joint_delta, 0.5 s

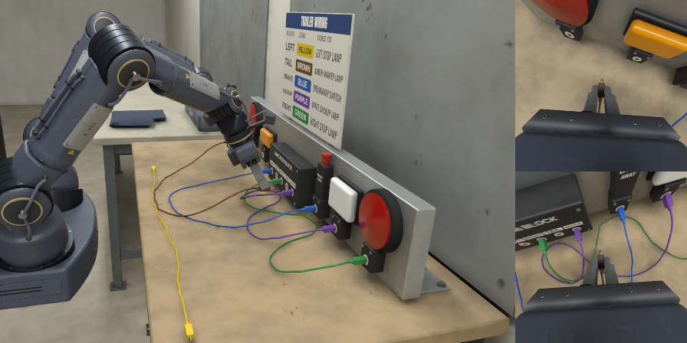R joints -9 37 18 89 -58 52 64, 589 -102 92, 45 -9 -89, -19 -98 0, 12. L joints -2 28 -12 87 -26 37 20, 601 330 92, 45 11 -89, 25 -97 0, 12. Torso joints 457. Base. Camera 261 -1113 496, 28 90 -33, 96 -28 4

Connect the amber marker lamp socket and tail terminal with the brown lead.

R473610532392483497424488 L533577578430533496366488 B500500500
